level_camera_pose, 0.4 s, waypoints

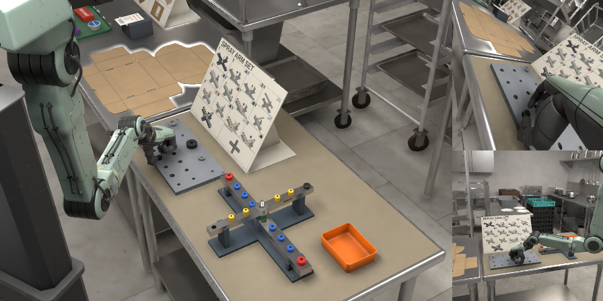R -271 1244 1543, 4 100 6, 45 -7 89, 11, tips 23 35 128, 23 78 130, 8 53 89, -14 49 79. Base. Camera 1265, -3 62 78, 100 4 0
R432811636504600506545493589011t500500500i500500500m500500500r500500500 B500500500

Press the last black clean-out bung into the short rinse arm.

R432813636504600506546493589005t500504501i501494501m500500499
